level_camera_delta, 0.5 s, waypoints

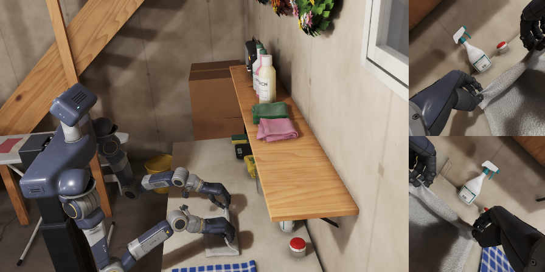R -8 1095 1203, 39 92 8, 89 -40 20, 0, tips 17 46 121, 21 62 126, 3 58 125, -12 53 122, -28 55 109. L -11 1094 1401, 40 92 -7, -90 40 14, 1, tips 20 -43 123, 26 -60 126, 4 -58 126, -13 -52 122, -28 -54 109. Base. Camera 1170, -4 46 89, 100 9 0

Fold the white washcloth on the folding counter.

R465530500504500483500t502524487i499478491m501491496r500500500 L464531499498500482499t500470484i494521491m501511494r500501500l500501500 B500500500
